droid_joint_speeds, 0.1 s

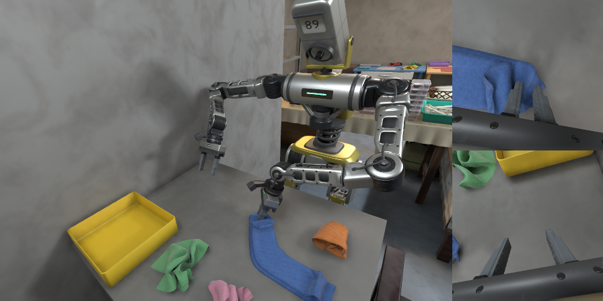R joints 65 78 -85 123 50 -56 53, 435 -311 136, 50 4 -86, 7 -100 0, 60. L joints 61 15 -95 91 50 -62 32, 416 -47 16, 22 -26 -94, -78 -62 -1, 19. Torso joints 448. Base. Camera 943 330 637, -63 -63 -45, -68 73 -8

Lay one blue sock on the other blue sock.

[0.00, 0.00, 0.00, 0.01, 0.00, 0.00, 0.00, 0.46, -0.02, -0.01, -0.02, 0.05, -0.17, -0.04, 0.17, 0.86, 0.000, 0.000, 0.000, 0.00]
